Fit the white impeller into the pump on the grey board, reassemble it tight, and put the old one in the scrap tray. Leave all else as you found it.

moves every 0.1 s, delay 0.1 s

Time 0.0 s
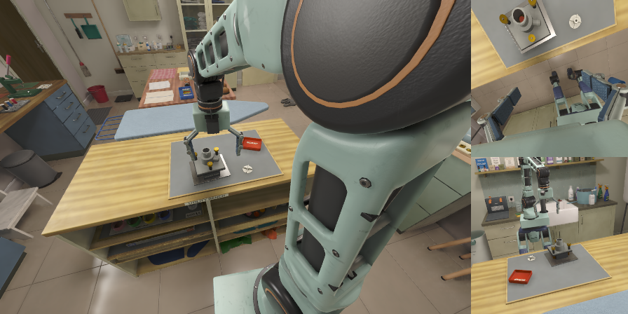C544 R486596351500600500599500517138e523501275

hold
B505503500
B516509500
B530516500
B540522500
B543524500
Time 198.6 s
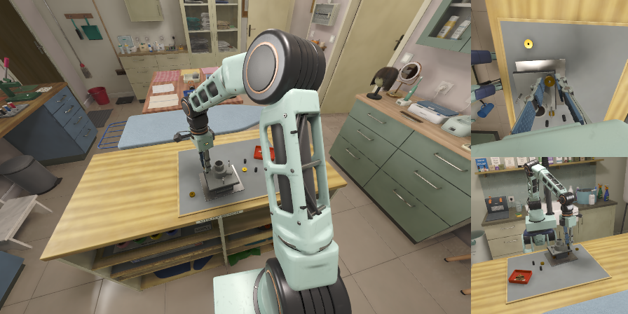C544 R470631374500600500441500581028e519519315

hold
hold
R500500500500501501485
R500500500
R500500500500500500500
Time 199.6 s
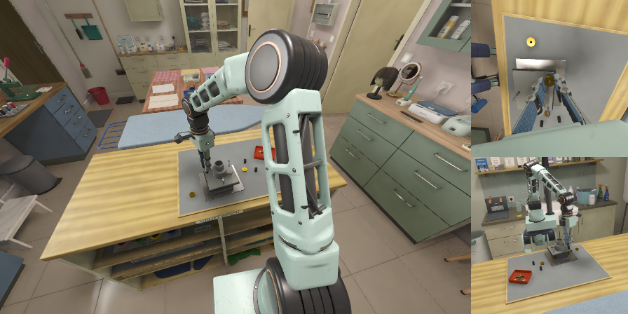C544 R470631374500600500438500579022e520519315

R500500500499527500500
R500500500499533500500
R500500500499533500500
R500500500500496500500
hold
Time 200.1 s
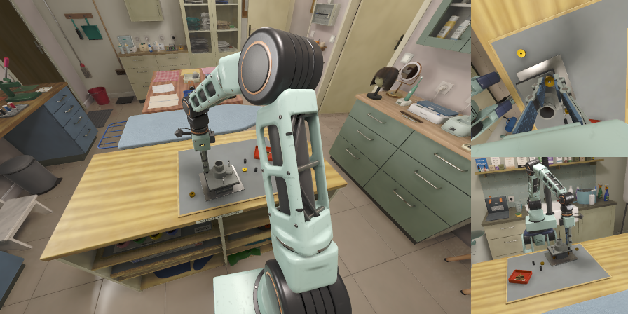C544 R470631374500600500477499597022e517518313

hold
hold
hold
R500500500500504500500
R500500500500509500500
R500500500500512500500
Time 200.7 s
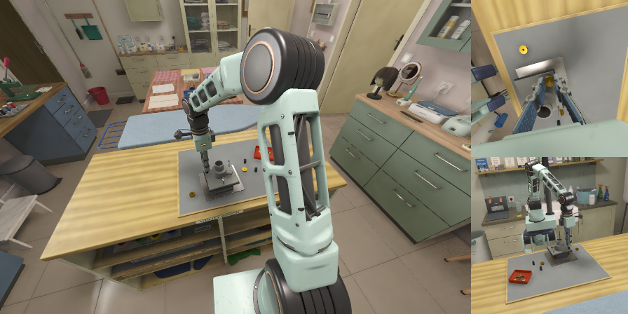C544 R470631374500600500469499595022e518518314

R500500500500513500500
R500500500500513500500
R500500500500512500500
R500500500500508500500
hold
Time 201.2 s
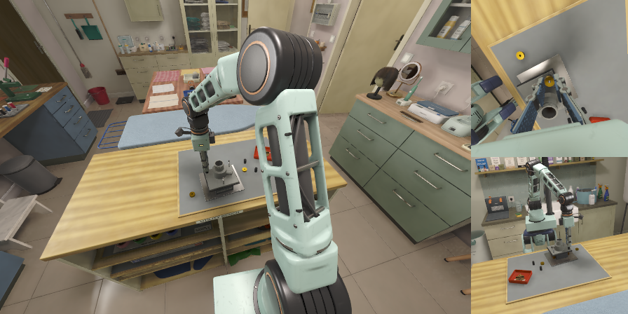C544 R470631374500600501486499599022e517518313

hold
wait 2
R500500500500502500510
R500500500500502500506
hold
hold
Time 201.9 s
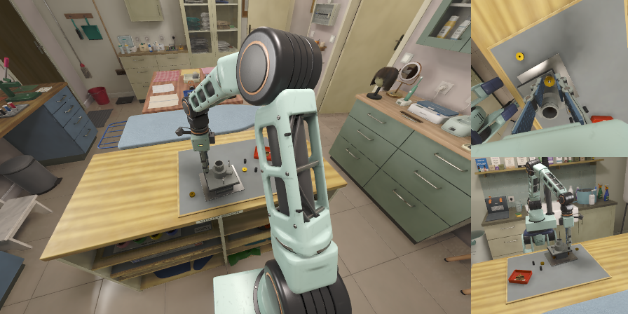C544 R470631374500600501488499599028e517518313

hold
hold
R500495500
R500487500
R500476500499503500500
R501467500499505499500
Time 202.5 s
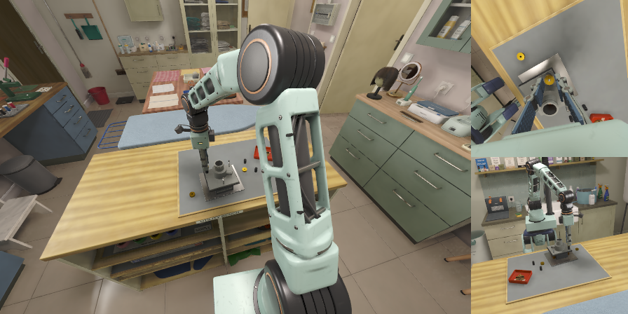C544 R470627373500600500489500599028e517517312

R508465502500507499500
R517469504500508500497
R529481508500509500500
R539493511499510500500
R547500513499511500500
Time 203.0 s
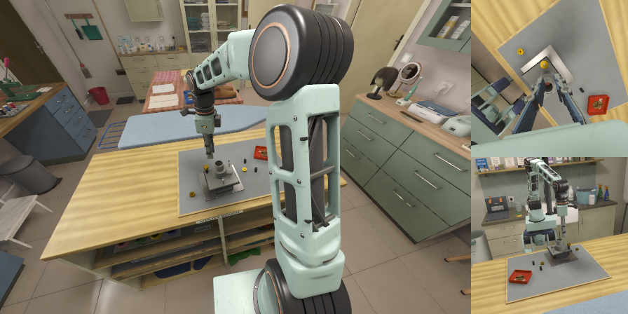C544 R479613376500600500504500600025e521512306

R551500514500511500500
R554500514500512500500
R554502514500512500500
R553508514500512500500
R551515513500512499500
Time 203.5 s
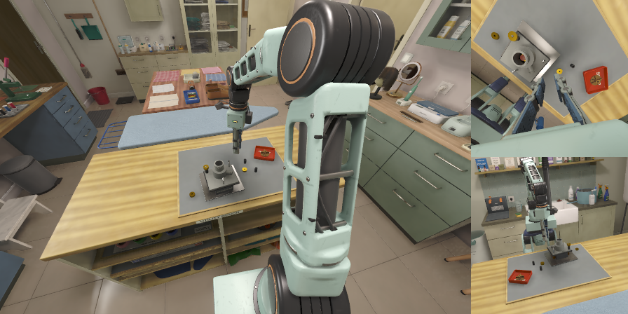C544 R507613384499600500526500597025e529511305

R544526512500512499500
R537536510500512499500
R526544507500512499500
R516546504501511500500
R507540502501509500500
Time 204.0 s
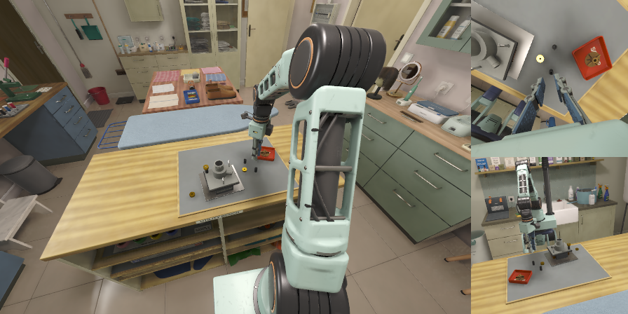C544 R527631389500600499547501588025e535516313

R503533500500507499500
R500522500501505499500
R499513500501503500500
R500505500
hold
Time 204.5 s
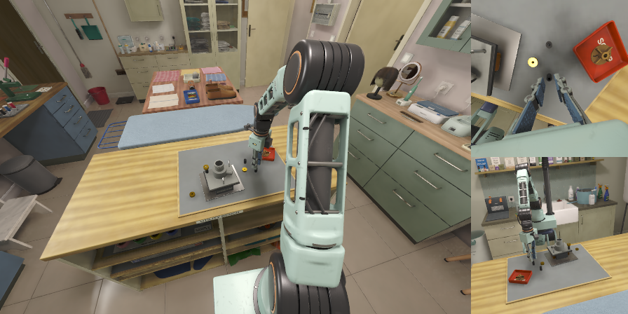C544 R528644389500600500556500583025e535521320

hold
hold
R500503499
R500508499
R500512499
R500513500
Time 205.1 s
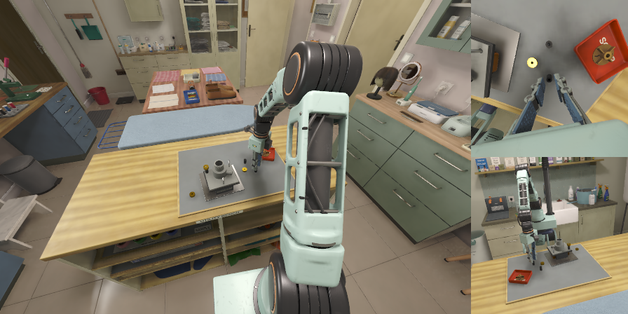C544 R528647389500600500555500583025e535522320

R500510500
R500507500
hold
hold
R500500500500500500483
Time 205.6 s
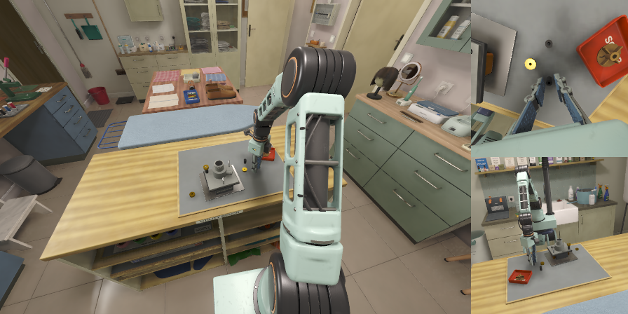C544 R528651389500600500555500583025e535524323

hold
hold
hold
hold
R500500500500500500495
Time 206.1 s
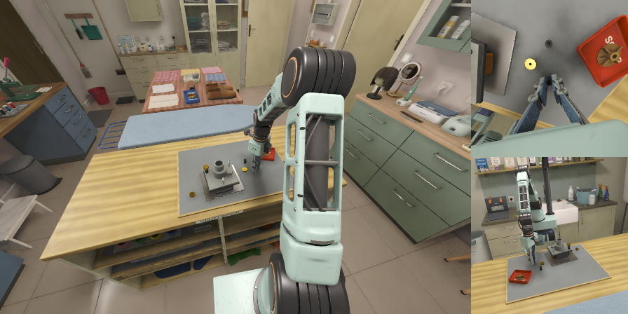C544 R528651389500600500555500583013e535524323

hold
hold
R500495500
R500489500
R500480500
R500472500
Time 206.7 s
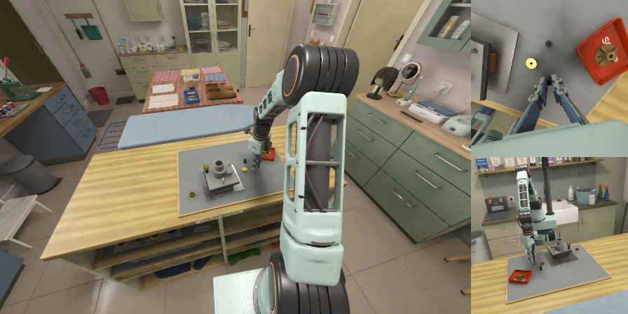C544 R528646389500600500555500583013e535522320

R499463499500501500500
R496457497500502500500
R490453492499502500500
R482454487499502500500
R474461480
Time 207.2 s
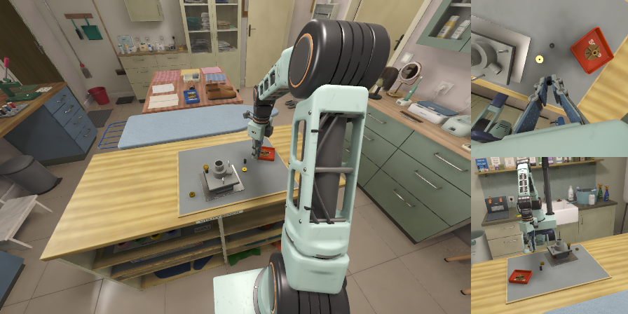C544 R525626387500600500558500582013e534515311

R468471475499502500500
R464481472
R464490472499501500500
R465496473500502500500
R465499474
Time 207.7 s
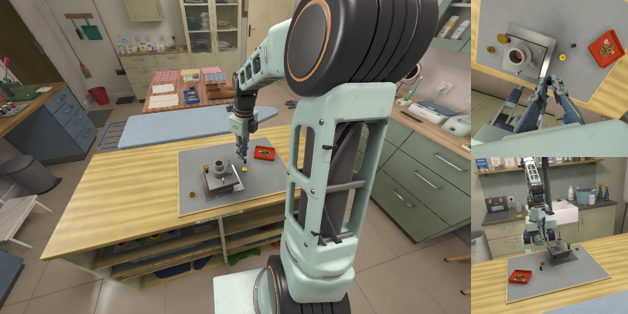C544 R508614373501600500560499580013e529507297

R465501473499501500500
R466504474499502500500
R473511479
R483516486500501501500
R492515494
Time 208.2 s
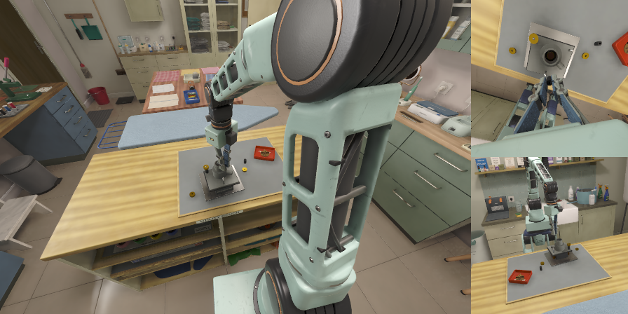C544 R491617360501600500562499578013e525505290

R498511498
R500505500
R500502500
R500500500
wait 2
R501503498
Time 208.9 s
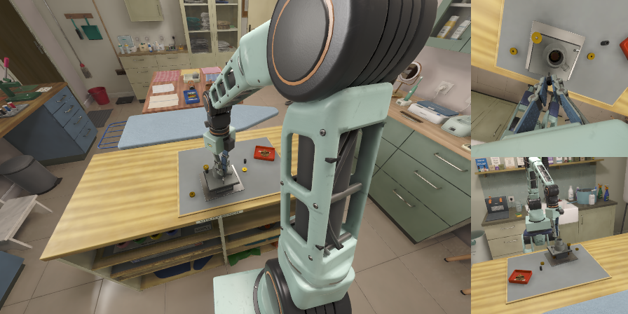C544 R490621359500600500563500578013e524506291

R501506496
R501508497
R500507499
hold
hold
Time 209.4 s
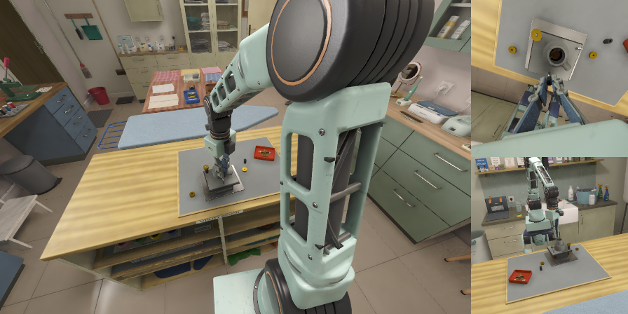C544 R490624357500600500563500578013e524506292

R500500500
hold
R500501500
R500502499
R500504499
R500505500
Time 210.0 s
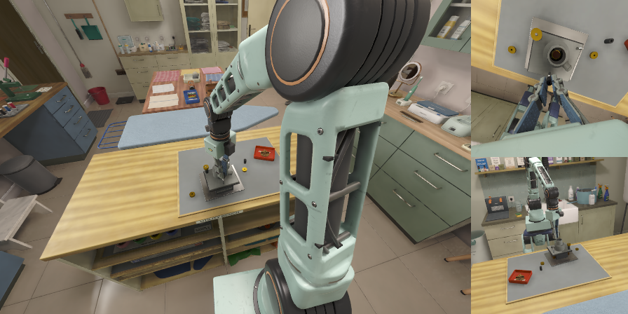C544 R490625357500600500563500578013e524506292

R500505500
R500506500
R500506500
R500505500
R500505500
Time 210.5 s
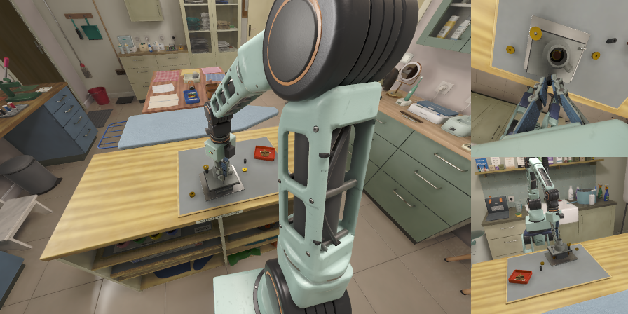C544 R490628357500600500563500578013e523506294

R500505500500501500500
R500506500
R500506500
R500506500
R500505500
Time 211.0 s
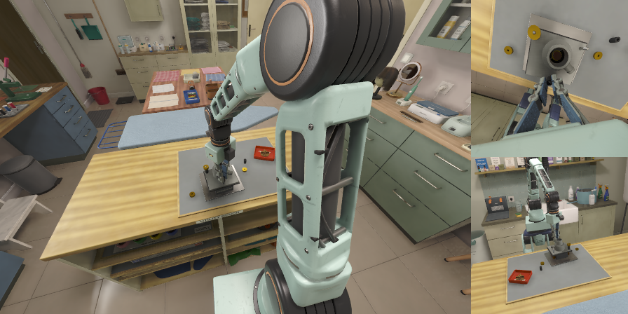C544 R490631357500600500563500577013e523507296

R500505500
R500505500
R500506500
R500505500
R501505500
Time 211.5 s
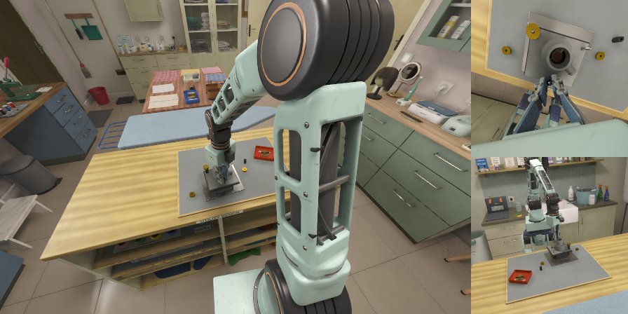C544 R490634357500600500563500577013e522508297

R501505500
R500505500
hold
R500500500
hold
hold
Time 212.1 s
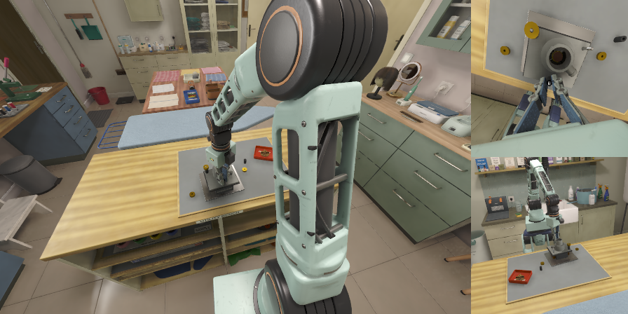C544 R490635357500600500563500577013e522509298

hold
hold
hold
R500500500500500500513
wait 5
R500495500
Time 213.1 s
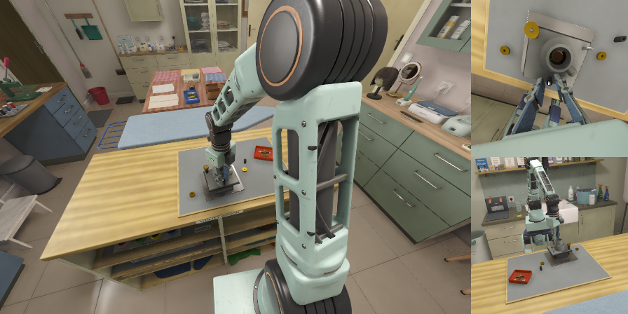C544 R490635357500600500563500577026e522509298

R500489500
R500481500
R500473500
R498467499499500500500
R493466498
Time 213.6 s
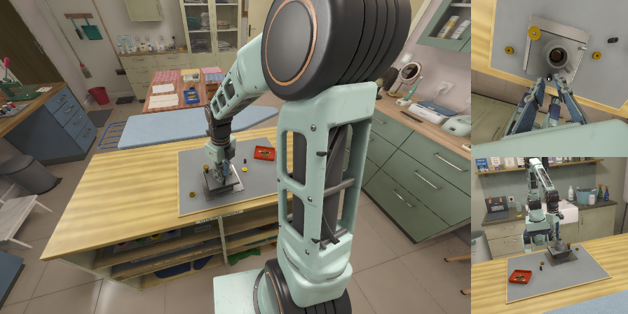C544 R490627357500600501563500577026e523506294

R484474498
R475484497500500500508
R467494496
R463502495
R459510495
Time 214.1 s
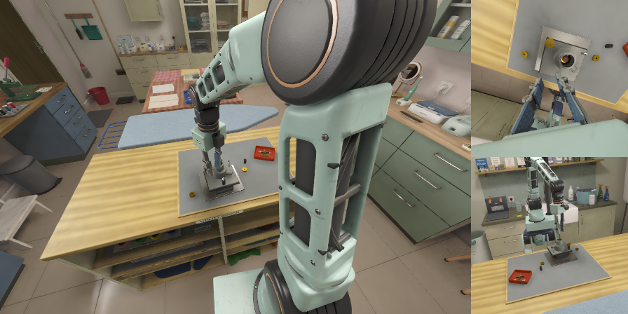C544 R480615356500600500563500577034e522505290

R456517494
R459526494500501500500
R466535496
R477541497
R486541498
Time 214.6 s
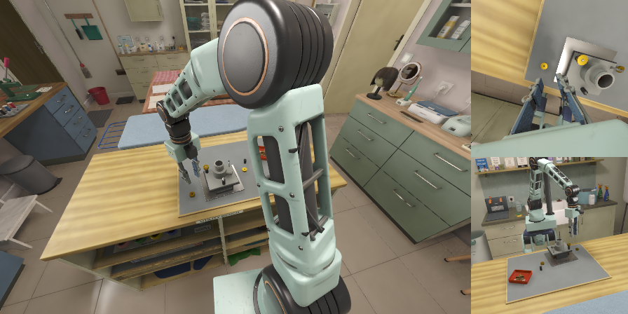C544 R458627353501600500564500577034e511511300

R493535499
R497527500
R500518500
R501511500
hold
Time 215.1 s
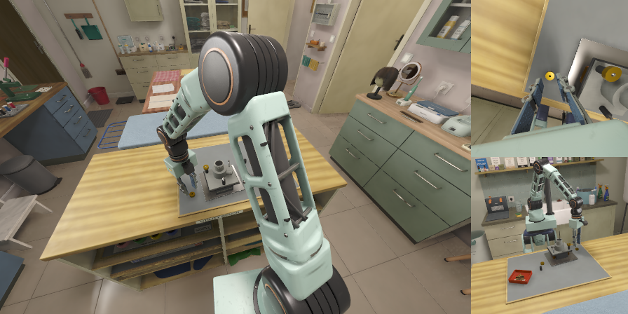C544 R454644352501600500564500577034e504518308

R500501500
hold
hold
R501504500
R501509499
R500514499
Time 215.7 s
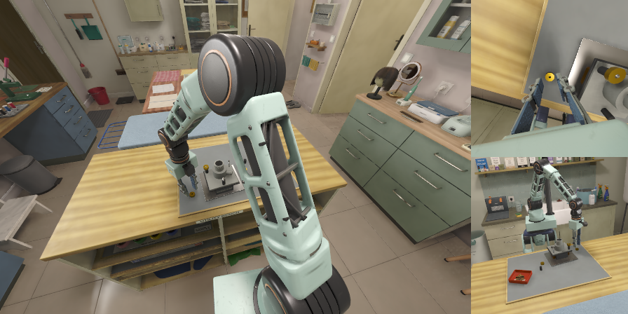C544 R454646352500600500564500577034e504518308

R500517500
R500515500
R500509500
R500504499
hold
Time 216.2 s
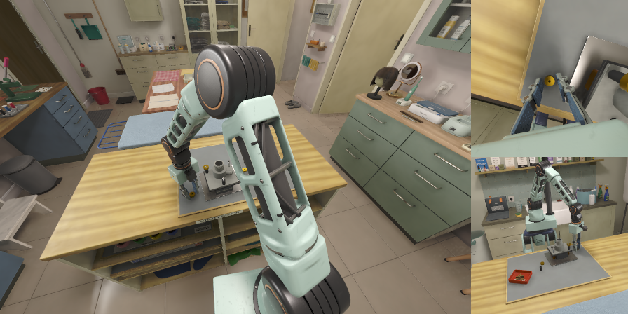C544 R454653352500600500564500577034e502521311

R500500500
R500500500500501500485
hold
hold
hold
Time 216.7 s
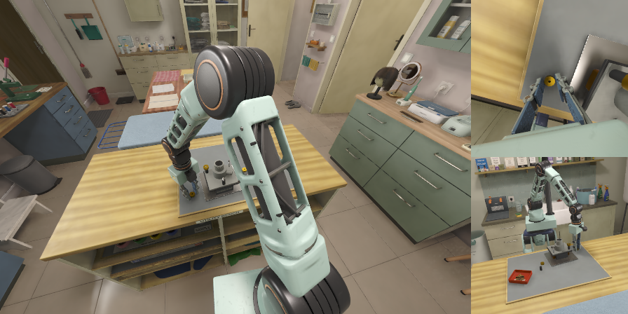C544 R454653352500600500565500576025e501521311

hold
hold
R500500500500500500494
hold
hold
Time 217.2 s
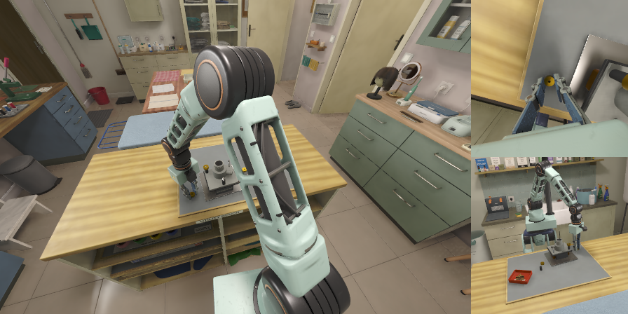C544 R454653352500600500565500576024e501521311

hold
hold
R500495500
R500488500
R500480500
R500472500
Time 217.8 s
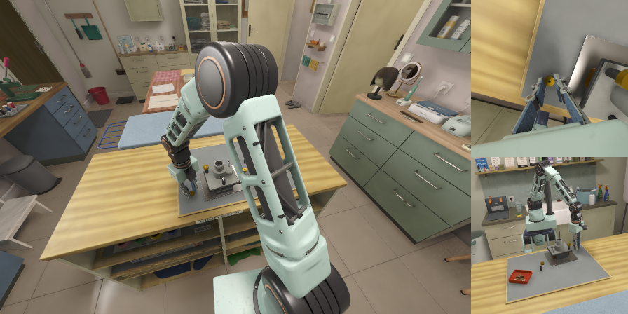C544 R455648352500600500565500576023e503519309

R502463501
R505456502499499500500
R512453503
R521455503
R531462505
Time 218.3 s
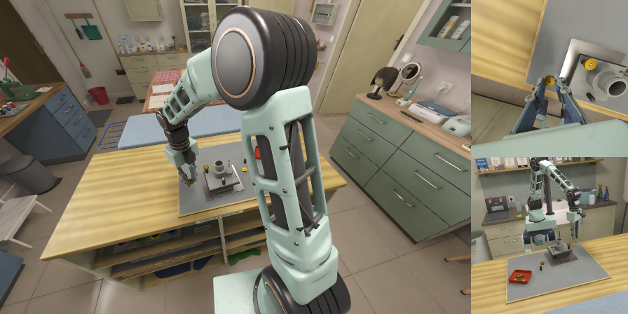C544 R460625353500600500564500577023e512511299

R539470507
R542482507500499500500
R540490507
R533496506500500499500
R527500505
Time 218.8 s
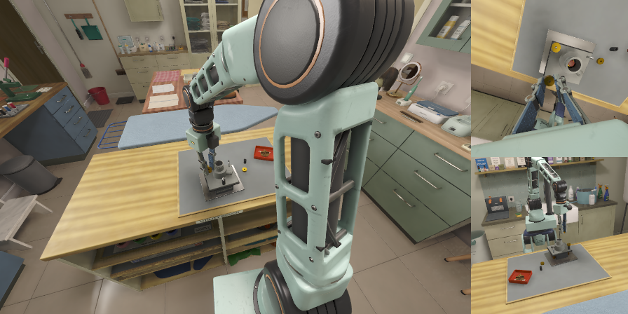C544 R480616357499600500563501577023e522505291

R524506504
R522510504
R514511503
R505509501
R500505500
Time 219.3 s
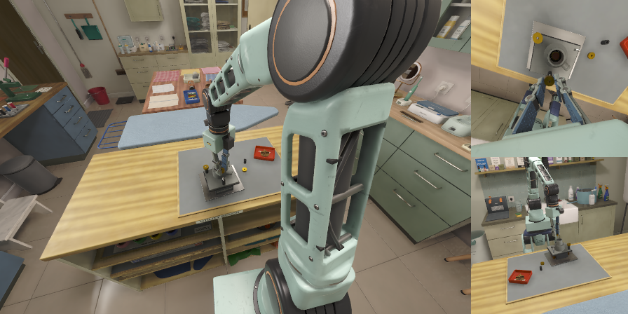C544 R489620358500600500564501577023e524505291

hold
hold
hold
R501503499
R502506498
R503509497
